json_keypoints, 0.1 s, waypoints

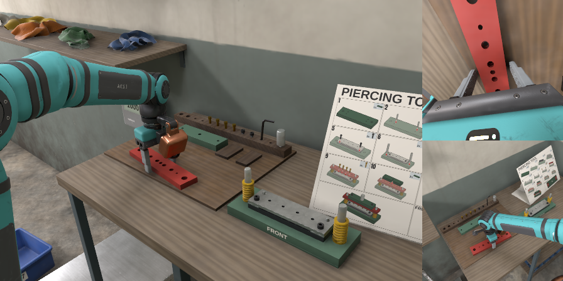R 697 67 25, 0 0 -100, 89 -45 0, 72. Base. Camera -111 -486 572, 81 39 -45, 40 -91 -6
{"arm": {"points": [697.2, 67.0, 145.1, 655.9, 87.8, 25.2, 738.5, 46.5, 25.1]}, "base": [0.0, 0.0, 0.000]}

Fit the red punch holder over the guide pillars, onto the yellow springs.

{"arm": {"points": [696.6, 66.8, 145.4, 673.3, 78.7, 25.4, 720.1, 55.3, 25.4]}, "base": [0.6, 0.1, 0.000]}
